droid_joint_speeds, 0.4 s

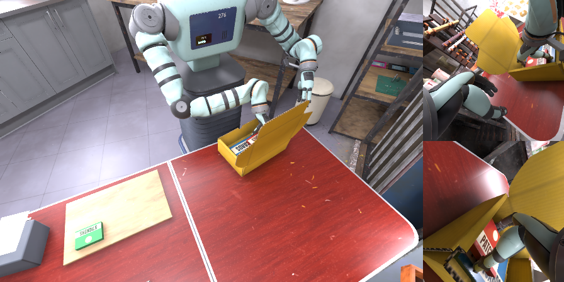R joints 52 6 -63 91 37 -120 96, 463 45 27, 10 -32 -94, 98 22 3, 73, tips 11 -7 104, 17 79 107, 4 76 105. L joints 11 46 -4 135 -161 83 167, 435 230 135, 16 -8 -98, -87 47 -18, 35, tips 13 -16 105, 17 -63 105, 3 -63 106. Torso joints 186. Base. Camera 875 -333 636, -62 24 -75, 41 91 -5

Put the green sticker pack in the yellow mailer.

[0.00, 0.00, 0.00, 0.00, 0.00, -0.01, 0.00, 0.00, 0.003, -0.018, -0.007, 0.003, 0.045, -0.017, -0.003, 0.041, -0.005, 0.00, 0.00, 0.00, 0.00, 0.00, 0.00, 0.00, 0.57, 0.000, 0.000, 0.000, 0.000, 0.000, 0.000, 0.000, 0.000, 0.000, 0.000, 0.000, 0.000, 0.000]
